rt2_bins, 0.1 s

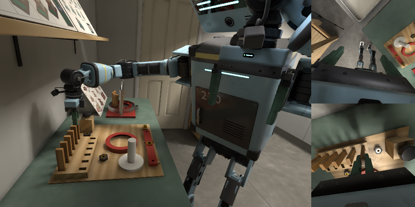R 532 -469 127, 1 0 -100, -56 -83 -1, 11. L 402 159 384, 0 0 -100, 0 -100 0, 110. Base. Camera 760 266 494, -67 -66 -34, -72 69 8

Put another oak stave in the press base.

0 120 130 139 128 128 130 255 128 128 128 128 128 128 0 128 128 128
